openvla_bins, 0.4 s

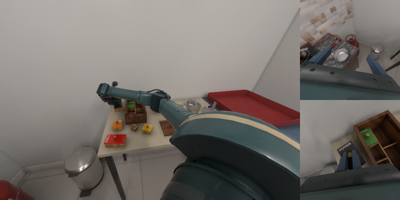R -235 18 729, 3 33 94, 100 2 -4, 14. L -459 177 -117, -73 18 66, 67 0 74, 110. Base. Head -50 31. Camera 495, 0 -86 -51

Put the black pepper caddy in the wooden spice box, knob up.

176 100 99 128 144 138 0 128 128 128 128 128 128 255 128 128 128 128 128
